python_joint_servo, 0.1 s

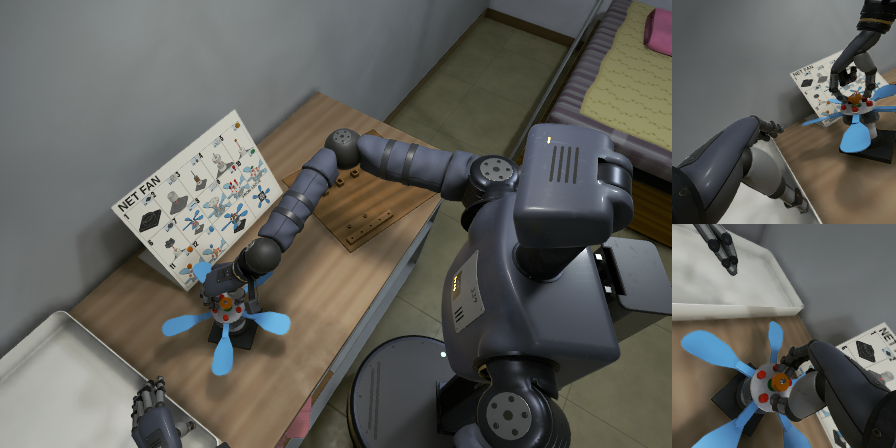R joints 83 21 -96 88 48 -64 69, 619 -23 155, 0 -1 -100, 99 16 0, 34, tips 15 23 124, 24 71 125, 6 71 125, -10 41 64, -22 41 57. L joints 48 41 -46 64 120 -46 -56, 668 213 151, 16 -54 -82, -67 55 -50, 96, tips 15 12 123, 21 -106 124, 4 -106 125, -13 -107 122, -28 -104 102. Torso joints 723. Base. Camera 358 361 1088, 2 -57 -82, -99 -11 5
right.servo_j([1.441, 0.375, -1.675, 1.536, 0.845, -1.124, 1.199])
right.gripper.move(0.034)
right.move_thumb(0.015, 0.023, 0.124)
right.move_index(0.024, 0.071, 0.125)
right.move_middle(0.006, 0.071, 0.125)
right.move_ring(-0.010, 0.041, 0.064)
right.move_little(-0.022, 0.041, 0.057)
left.servo_j([0.835, 0.716, -0.802, 1.115, 2.100, -0.811, -0.974])
left.gripper.move(0.096)
left.move_thumb(0.015, 0.012, 0.123)
left.move_index(0.021, -0.106, 0.124)
left.move_middle(0.004, -0.106, 0.125)
left.move_ring(-0.013, -0.107, 0.122)
left.move_little(-0.028, -0.104, 0.102)
torso.move(0.723)
base.move(0.000, 0.000, 0.000)

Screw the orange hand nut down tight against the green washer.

right.servo_j([1.469, 0.438, -1.706, 1.498, 1.078, -0.853, 0.720])
right.move_ring(-0.010, 0.041, 0.065)
right.move_little(-0.022, 0.040, 0.058)
left.servo_j([0.837, 0.716, -0.801, 1.114, 2.101, -0.812, -0.974])
